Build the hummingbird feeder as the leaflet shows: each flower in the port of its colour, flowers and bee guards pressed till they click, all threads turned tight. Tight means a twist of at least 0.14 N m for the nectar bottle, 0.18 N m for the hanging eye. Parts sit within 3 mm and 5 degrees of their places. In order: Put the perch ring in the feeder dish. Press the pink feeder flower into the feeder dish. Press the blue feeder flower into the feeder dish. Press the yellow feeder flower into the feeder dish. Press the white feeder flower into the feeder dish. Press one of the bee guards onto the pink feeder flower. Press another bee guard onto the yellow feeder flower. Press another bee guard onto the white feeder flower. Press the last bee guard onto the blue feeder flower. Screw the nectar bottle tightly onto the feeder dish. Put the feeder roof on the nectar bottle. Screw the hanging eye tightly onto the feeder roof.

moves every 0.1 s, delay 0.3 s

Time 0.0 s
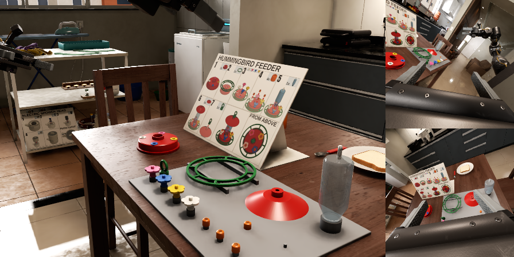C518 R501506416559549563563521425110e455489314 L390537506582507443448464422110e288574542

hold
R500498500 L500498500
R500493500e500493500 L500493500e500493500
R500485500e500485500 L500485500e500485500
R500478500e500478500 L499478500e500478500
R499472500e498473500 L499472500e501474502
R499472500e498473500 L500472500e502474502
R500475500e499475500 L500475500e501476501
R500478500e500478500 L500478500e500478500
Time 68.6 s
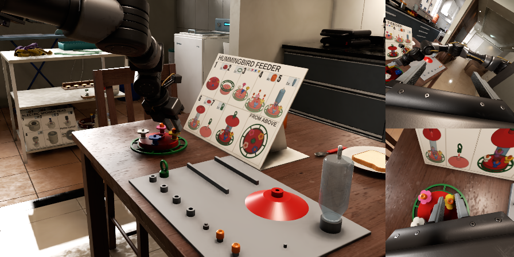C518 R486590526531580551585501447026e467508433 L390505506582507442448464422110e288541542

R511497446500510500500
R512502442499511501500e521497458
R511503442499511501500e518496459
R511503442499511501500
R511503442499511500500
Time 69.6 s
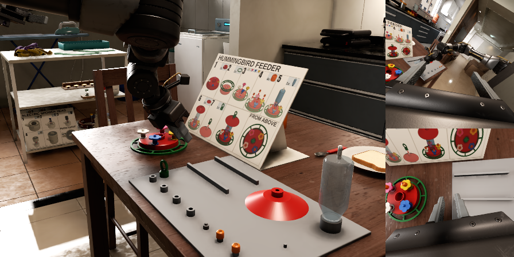C518 R496585476545581536562500422026e484504396 L390505506581507442448464422110e287541541

R511503442499511500500e502495460
R511503442499511501500e501494458
R511502442499511501500e499494457
R510503442499511501500e496495458
R510503443500511500500e494494457
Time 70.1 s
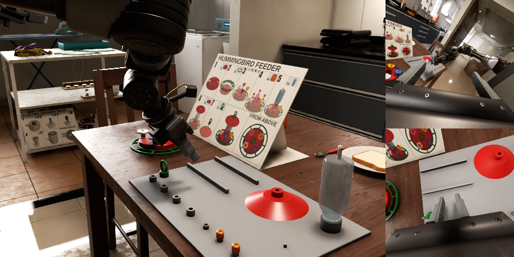C518 R501587447551582527547500412026e486502374 L390505506581507442448464422110e288541542

R510503443500511500500
R510502443499511500500
R510502444499511501500
R509502446500510501500
R508502454500509500500
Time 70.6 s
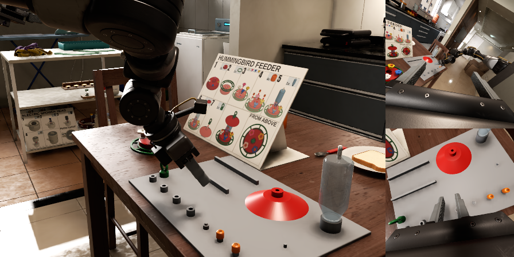C518 R506588422554582518531500405026e483499353 L390505506581507442448464422110e288541542

R506501465500507500500
R504500480
hold
hold
hold
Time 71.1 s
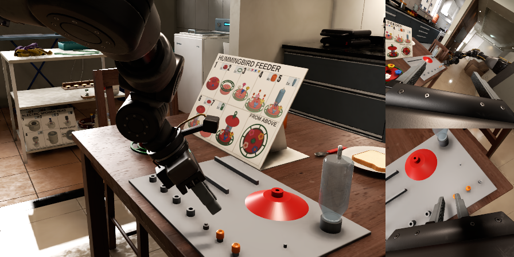C518 R510589399555583509516500401026e477496337 L390505506581507442448464422110e288541542

R506507502
R512514503
R510523503
R505527502
R501525500
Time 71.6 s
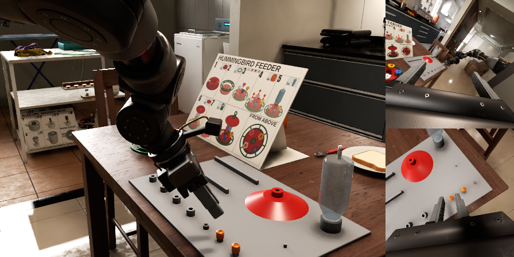C518 R511590399555583509516500401026e478498339 L390505506582507442448464422110e288541542

R500518499
R499509499
hold
hold
R500500501500500499475
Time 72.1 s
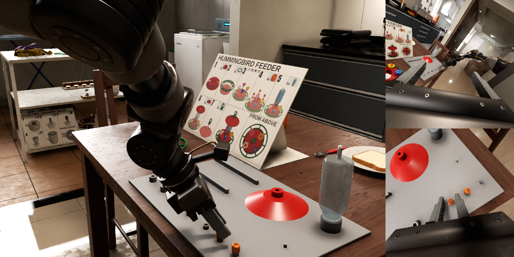C518 R514601399555583509516500401026e478502342 L390505506582507442448464422110e288541542

hold
R500500500
hold
R500498500
R500489500
